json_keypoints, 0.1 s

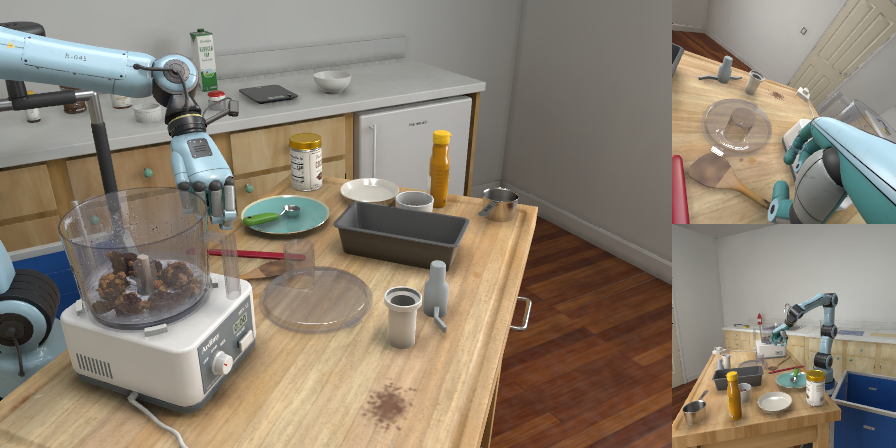R 455 354 127, 0 -1 -100, 100 1 0, 15, tips 20 33 128, 21 79 130, 7 52 88, -12 48 79, -26 47 71. Camera 1378 110 592, -80 41 -45, 46 89 -1
{"arm": {"points": [454.7, 354.3, 247.3, 437.6, 353.4, 127.3, 472.5, 353.7, 127.4], "thumb": [20.2, 32.7, 128.1], "index": [20.6, 78.8, 130.0], "middle": [7.3, 51.9, 88.0], "ring": [-11.6, 47.9, 78.8], "little": [-25.6, 46.6, 71.1]}}

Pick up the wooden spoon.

{"arm": {"points": [454.6, 353.2, 190.2, 436.9, 352.8, 70.2, 471.8, 353.2, 70.2], "thumb": [20.3, 31.9, 127.5], "index": [20.5, 78.5, 129.9], "middle": [7.2, 52.3, 88.0], "ring": [-12.5, 48.0, 78.7], "little": [-25.4, 46.6, 71.2]}}
